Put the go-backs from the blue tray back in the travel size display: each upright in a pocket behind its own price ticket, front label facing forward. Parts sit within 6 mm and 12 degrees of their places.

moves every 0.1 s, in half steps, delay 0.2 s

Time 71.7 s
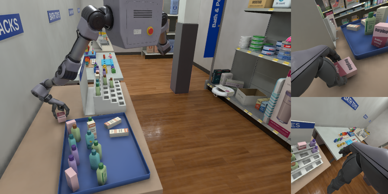C526 R467569654500600500437500578096t515488623i526605624m505606625r484606622l460602603e542575633 L359677521514595473412500452048t514485624i523422625m505422625r488458556l472460551e391588504

hold
hold
hold
hold
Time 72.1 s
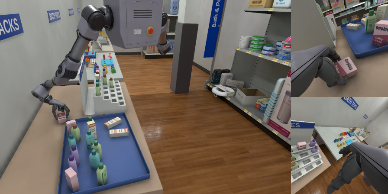C526 R467569654500600500437500578096t515488623i526605624m505606625r484606622l460602603e542575633 L359678522514595473412500452048t515485624i523422625m505422625r488457556l472460551e391587506

L500504500t501494500i500503500m500503500
L500506500t499500500i500501500m500501500
L500506500t500501500i500499500m500499500
L500506497
Lt501500500i500499500m500499500
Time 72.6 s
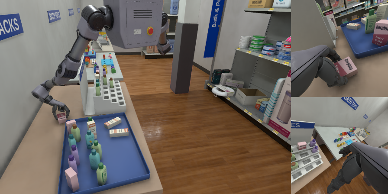C526 R467569654500600500437500578096t515488623i526605624m505606625r484606622l460602603e542575633 L359679522514595473412500452050t515486625i523421625m505421626r488457556l472460551e390587508

L499498502t500501500i500498500m500498500
L499492502t500505500i500495500m500495500
L500484500500498500500t500508500i501492500m500492500r500502504l500501504
L502472497500490500500t500508500i501492500m500492500r500501505l501503505
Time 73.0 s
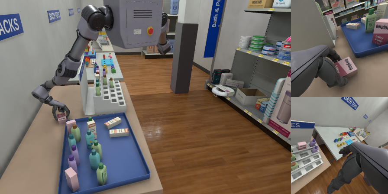C526 R467569654500600500437500578096t515488623i526605624m505606625r484606622l460602603e542575633 L359679522514595473412500452053t515488625i524419625m505419626r488457556l472460551e390587507

L507466498501480498500r500501505l501502506
L512468497501464498500i500498500r500501505l500501505
L516476499500450500500r500501504
L520486497500446500500r500501504l500500502
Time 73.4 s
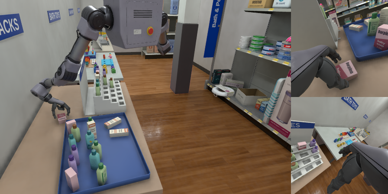C526 R467569654500600500437500578096t515488623i526605624m505606625r484606622l460602603e542575633 L360674521516595474416500445069t515495625i524411625m505411626r488458561l473462556e393589498

L520492500503444500500
L518496499503442500500
L517500498503442500500
L518502496502442501500
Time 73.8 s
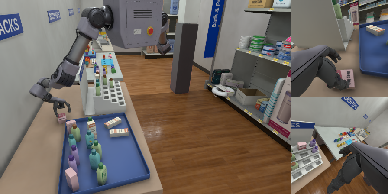C526 R467569654500600500437500578096t515488623i526605624m505606625r484606622l460602603e542574633 L364670522525595482444499417071t515496625i524411625m505411626r489460566l473462559e397587478

L518502496502442501500
L515502496502442501500
L512502497500442503500
L512502497500442503500
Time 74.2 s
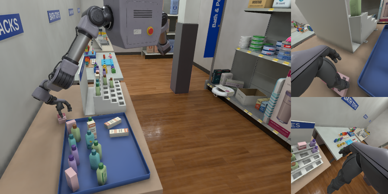C526 R467569654500600500437500578096t515488623i526605624m505606625r484606622l460602603e542574633 L368670521530595496489500401071t515496625i524411625m505411626r489460566l473462559e405581458

L509502494502442501500
L506502492502442501500
L505504494500444503500
L505504494500446503500
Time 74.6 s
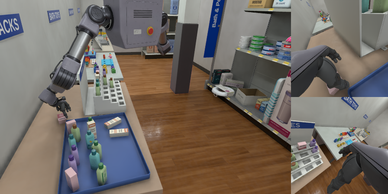C526 R467569654500600500437500578096t515488623i526605624m505606625r484606622l460602603e542575633 L371670521528596508527500404071t515496625i524411625m505411626r489460566l473462559e411577450

L501502496499448502500
L498502493499452502500
L496502495499454502500
L498504493498456503500
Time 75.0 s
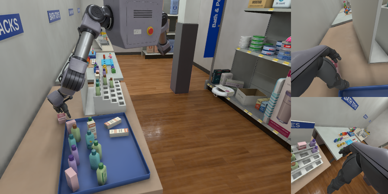C526 R467569654500600500437500578096t515488623i526605624m505606625r484606622l460602603e542575633 L371670520523596518563500423071t515496625i524411625m505411626r489460566l473462559e424578446

L496504495498458503500
L494502495499460502500
L492502494499460502500
L490502493499456502500
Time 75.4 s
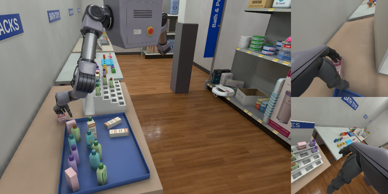C526 R467569654500600500437500578096t515488623i526605624m505606625r484606622l460602603e542575633 L370670519515596524585500448071t515496625i524411625m505411626r489460566l473462559e436582449

L490504493499452502500
L488502493500450503500
L488502493500448500500
L486504492500444500500
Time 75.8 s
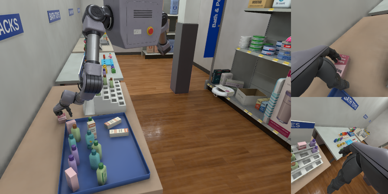C526 R467569654500600500437500578096t515488623i526605624m505606625r484606622l460602603e542575633 L368671518506596526598500479071t515496625i524411625m505411626r489460566l473462559e442585453

L485504494499444502500
L486504495499448502500
L489506494500454500500
L491510496498464499500
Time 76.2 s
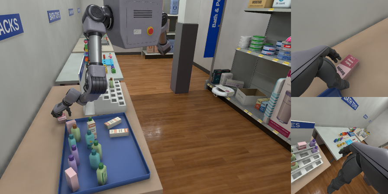C526 R467569654500600500437500578096t515488623i526605624m505606625r484606622l460602603e542575633 L364671516494596526598500519071t515496625i524411625m505411626r489460566l473462559e446589460

L492510497498472499500
L497508498
L498504499500496500500
hold
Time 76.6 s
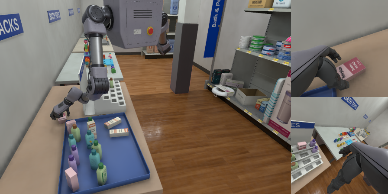C526 R467569654500600500437500578096t515488623i526605624m505606625r484606622l460602603e542575633 L362673515488597523588500547071t515496625i524411625m505411626r489460566l473462559e446592467

hold
L502514501499500502500i500502500m500502500
L502528501t500496500i500505500m500505500
L502528504
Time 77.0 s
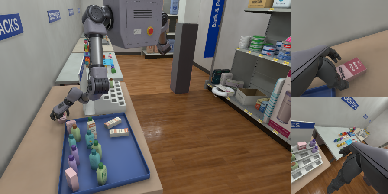C526 R467569654500600500437500578096t515488623i526605624m505606625r484606622l460602603e542575633 L362674515487597523587500549071t515496625i524411625m505411626r489460566l473462559e446593468

L499522502i500505500m500505500
L500512500498498499500t500497500i500505500m500505500
L501504498t500497500i500505500m500505500
L502500501500500500500t500497500i500505500m500505500
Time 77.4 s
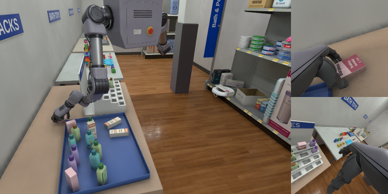C526 R467569654500600500437500578096t515488623i526605624m505606625r484606622l460602603e542575633 L362679515486597522587501549062t515493625i524416625m505416626r489460566l473462559e445594471

L500500500t500497500i500505500m500505500
Lt500496500i500505500m500505500
Lt500496500i500505500m500506500
Lt500501500i500501500m500502500
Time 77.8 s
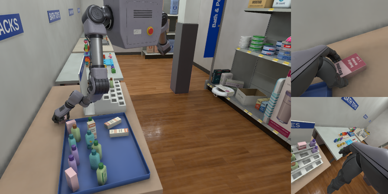C526 R467569654500600500437500578096t515488623i526605624m505606625r484606622l460602603e542575633 L362680515487597522587501549053t515490625i523422625m505422626r489460566l473462559e445594471

Lt500496500i500501500m500502499
Lt500490499i500503499m500503498r500500497l500500498
L500496500t501486498i500505499m500504498
L500474500t501488499m500505499r500500497l500500497
L500448500t501488499i499507499m500507499r500500497
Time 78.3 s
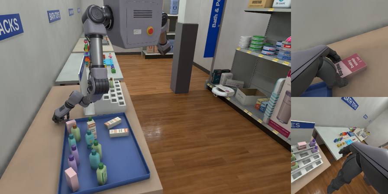C526 R467569654500600500437500578096t515488623i526605624m505606625r484606622l460602603e542575633 L362680515487597522587501549049t515488625i523424625m505425625r489460564l473462558e445594471

L500424500l500500498
L500408500r500500497l500500498
L498390499
L498382499r500499497l500499498
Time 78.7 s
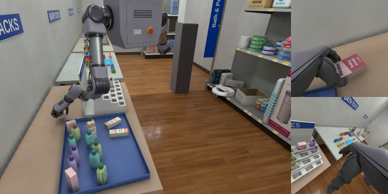C526 R467569654500600500437500578096t515488623i526605624m505606625r484606622l460602603e542575633 L362667515487597522587501549048t515488624i523425625m505425625r489460561l473462555e447592467

L495376506497504498500
L490378517492508497500
L479386534486518495500r500499498l500499498
L467394550480526490500
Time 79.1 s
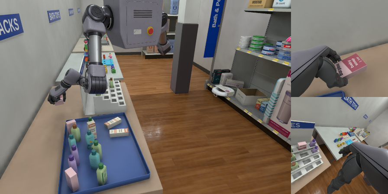C526 R467569654500600500437500578096t515488623i526605624m505606625r484606622l460602603e542575633 L362640516488597520588501547048t515488624i523425625m505425625r488459558l473462553e445587458

L461408563473532490500
L457420571470536490500
L458430573469536492500
L459434572466538495500
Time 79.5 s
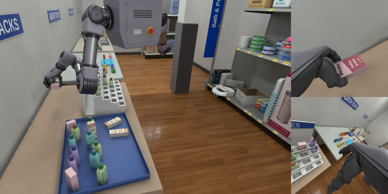C526 R466569654500600500437500578096t515488623i526605624m505606625r484606622l460602603e542575633 L355618527497600505596501528048t515488624i523425625m505425625r488458556l472461551e432592466

L459434575465540496500
L458432576464540498500
L458432576464540501500
L460430577465542504500
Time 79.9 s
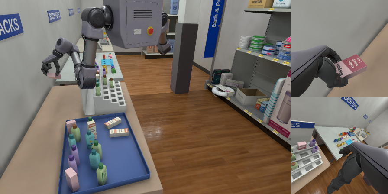C526 R467569654500600500437500578096t515488623i526605624m505606625r484606622l460602603e542575633 L345602544498597477600501495048t515488624i523425625m505425625r488458556l472461551e418599505

L461432576466540509500
L459430575466542512500
L464438568469538512500
L467442565472536514500
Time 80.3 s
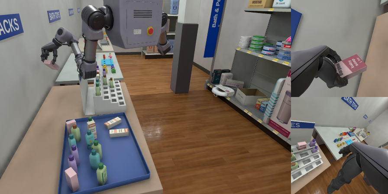C526 R467569654500600500437500578096t515488623i526605624m505606625r484606622l460602603e542575633 L335586560483588455594501465048t515488624i523425625m505425625r488458556l472461551e413592532

L472450554478530513500
L479462542483524510500
L489478522491514506500
L496494505
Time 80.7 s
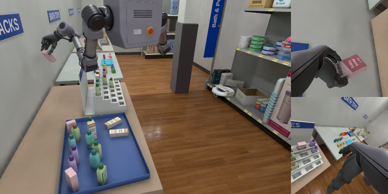C526 R466569654500600500437500578096t515488623i526605624m505606625r484606622l460602603e542575633 L328574572464576446583500444048t515488624i523425625m505425625r488458556l472461551e412586544

hold
hold
L500500500
B500495499
B499485497
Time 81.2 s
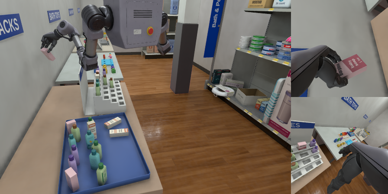C526 R467569654500600500437500578096t515488623i526605624m505606625r484606622l460602603e542575633 L328573573462576446582500443048t515488624i523425625m505425625r488458556l472461551e411586545

B499474494
B499464492
B498456490
B498448488
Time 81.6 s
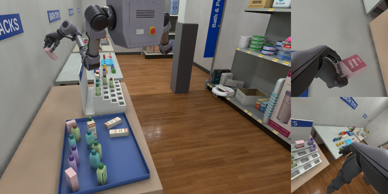C526 R472569657500600500438500578096t515488623i526605624m505606625r484606622l460602603e548575636 L333573578462576447581500442048t515488624i523425625m505425625r488458556l472461551e416586549

B498442487
B497437486
B497434485
B497435485
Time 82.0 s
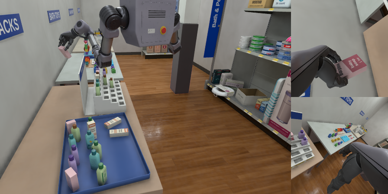C526 R495569671500600500441500580096t515488623i526605624m505606625r484606622l460602603e569575647 L353573596460576448579500439048t515488624i523425625m505425625r488458556l472461551e435586565

B497435485
B497436486
B497439487
B498446488
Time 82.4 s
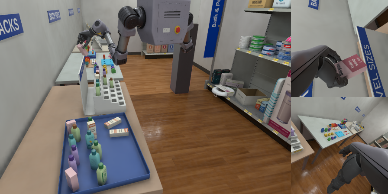C526 R528569689500600500445500583096t515488623i526605624m505606625r484606622l460602603e605575663 L383573622457576450576500435048t515488624i523425625m505425625r488458556l472461551e466586589

B498455489
B498462491
B499471493
B499481496
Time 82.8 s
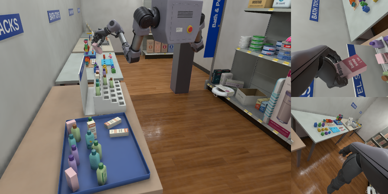C526 R553569701500600500448500585096t515488623i526605624m505606625r484606622l460602603e627574671 L405573639456576452574500432048t515488624i523425625m505425625r488458556l472461551e485586602

B500491498
hold
hold
hold
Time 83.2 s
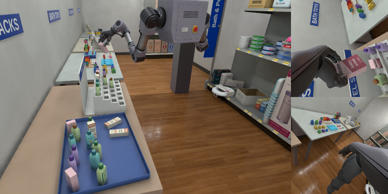C526 R560569705500600500449500586096t515488623i526605624m505606625r484606622l460602603e632575673 L412573644455576452573500432048t515488624i523425625m505425625r488458556l472461551e490586605

hold
L502528501494508505500
L503558502489516512500
L509588502484524518500
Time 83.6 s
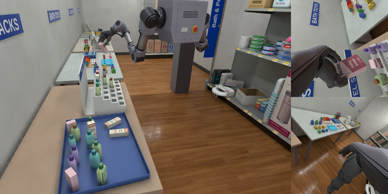C526 R560569705500600500449500586096t515488623i526605624m505606625r484606622l460602603e632575673 L411573644455576452573500432048t515488624i523425625m505425625r488458556l472461551e490586605

L508606503480528523500
L509624502478532529500
L509632502480536533500
L510638500482538534500
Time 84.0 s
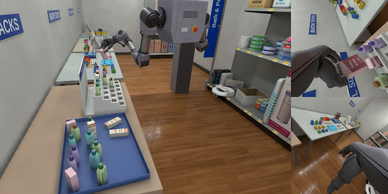C526 R560569705500600500449500586096t515488623i526605624m505606625r484606622l460602603e632575673 L412590645439563453561500421048t515488624i523425625m505425625r488458556l472461551e500594594

L507630500485536534500
L506612502488532529500
L504592501492526521500
L502568501496518515500
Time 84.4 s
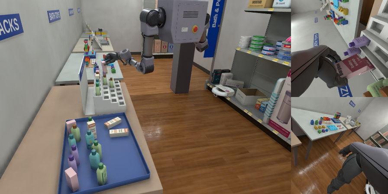C526 R560569705500600500449500586096t515488623i526605624m505606625r484606622l460602603e632575673 L413618646415538465538500408048t515488624i523425625m505425625r488458556l472461551e507600574

L500550500498512509500
L500526500
hold
hold
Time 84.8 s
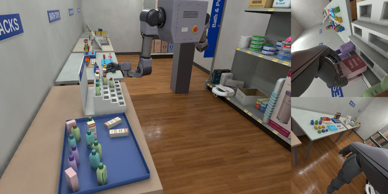C526 R560569705500600500449500586096t515488623i526605624m505606625r484606622l460602603e632575673 L414634646406526476525500403048t515488624i523425625m505425625r488458556l472461551e503600567

hold
hold
L497502500498504496500
L496504499499508492500
L498512499
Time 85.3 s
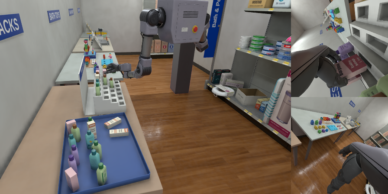C526 R560569705500600500449500586096t515488623i526605624m505606625r484606622l460602603e632575673 L413634646406526477524500403048t515488624i523425625m505425625r488458556l472461551e502600566

L501524498
L500534500
L498538499
L500524500
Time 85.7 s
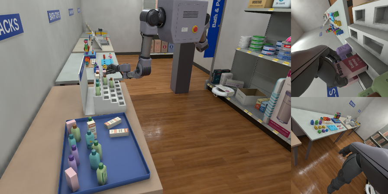C526 R560569705500600500449500586096t515488623i526605624m505606625r484606622l460602603e632575673 L413638646407529480521499402048t515488624i523425625m505425625r488458556l472461551e502600566

L500508500
hold
hold
L500502500t501491499i500504499m500505499r500499500l500499500
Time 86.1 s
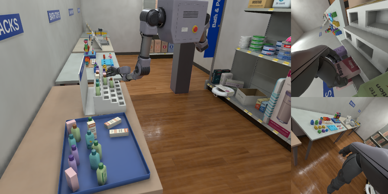C526 R560569705500600500449500586096t515488623i526605624m505606625r484606622l460602603e632575673 L413643646407529480521499402048t515488624i523425625m505425625r488458556l472461551e500600567

L500506500t500497500i500502500m500502500r500499500
L500506500t500501500i500499500m500499500r500501500l500501500
L500504500r500501500l500501500
Li500499500m500499500
L500498500t500501500i500499500m500499500
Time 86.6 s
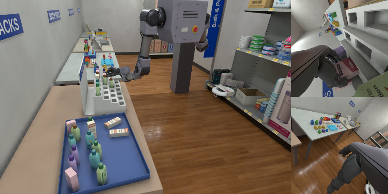C526 R560569705500600500449500586096t515488623i526605624m505606625r484606622l460602603e632575673 L413644646407529480521499402050t515489624i523424625m505425626r488457556l472460551e500600567

L500486500t500503500i500497500m500497500
L500470500t500506500i501493500m500492500r500501503l500501502
L499452494501498498500t500503500i501493500r500501505l500501505
L498438483504496495500t500501500r500500506l500501505
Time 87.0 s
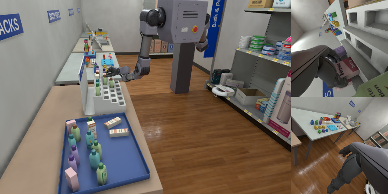C526 R560569705500600500449500586096t515488623i526605624m505606625r484606622l460602603e632575673 L413642646407529480521499402053t515491624i523422625m505423626r488458556l472461551e500600566

L492432457507488488500t500498500r500501506l500501505
L485434429512480481500t500497500r500501505
L481444401518474473500t500498500l500500502
L479456384523470470500l500500501
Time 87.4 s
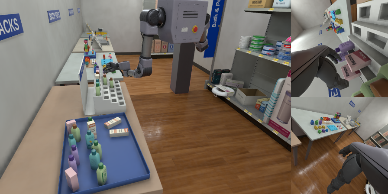C526 R560569705500600500449500586096t515488623i526605624m505606625r484606622l460602603e632575673 L412630641409535477525501403063t515494624i524416625m505416626r489459563l473462557e504601563

L478460382524468471500l500500501
L479462387525470474500
L483470410521476478500
L485476426516480485500
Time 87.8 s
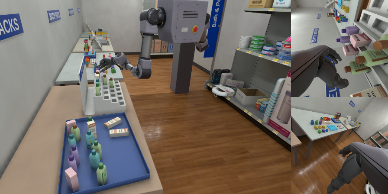C526 R560569705500600500449500586096t515488623i526605624m505606625r484606622l460602603e632574673 L408619615427560467547509412061t515492624i524415625m505415626r489460566l473463559e498598541

L491486458509488492500
hold
hold
L500500500
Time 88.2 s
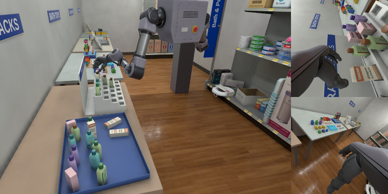C526 R560569705500600500449500586096t515488623i526605624m505606625r484606622l460602603e632574673 L406616602437570467557513419061t515492624i524415625m505415626r489460566l473463559e490593529

B499501501
B494503506
B485506516
B474510527
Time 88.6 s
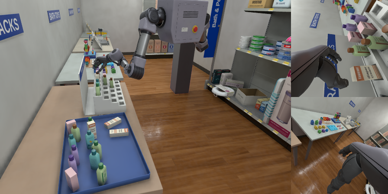C526 R560569705500600500449500586096t515488623i526605624m505606625r484606622l460602603e632575673 L406616602438570466558512419061t515492624i524415625m505415626r489460566l473463559e490593529

L501500496 B464514537
B455517546
B448519554
B443521559
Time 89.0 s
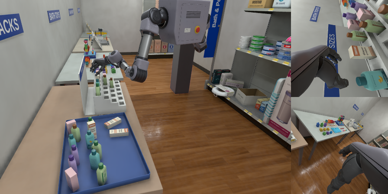C526 R552569693500600500442500582096t515488623i526605624m505606625r484606622l460602603e626575667 L407616579440570462564512424061t515492624i524415625m505415626r489460566l473463559e496593513

B441522561
B439522563
B441521562
B445520557
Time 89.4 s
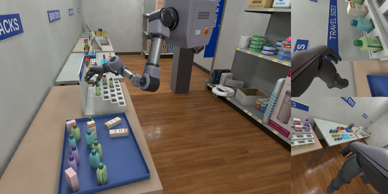C526 R538569664500600500429500570096t515488623i526605624m505606625r484606622l460602603e615575652 L415615526448571452576512436061t515492624i524415625m505415626r489460566l473463559e514593477

B450518552
B457516545
B465514537
B476510525
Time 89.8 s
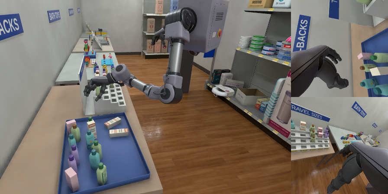C526 R530569633500600500417500556096t515488623i526605624m505606625r484606622l460602603e608575634 L433615475457570443586512451061t515492624i524415625m505415626r489460566l473463559e539593444

B486505514
hold
hold
hold
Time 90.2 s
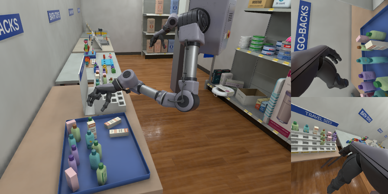C526 R528569617500600500413500549096t515488623i526605624m505606625r484606622l460602603e605575626 L445616452462570440590512458061t515492624i524415625m505415626r489460566l473463559e554593430

hold
hold
hold
L500516480506496495500
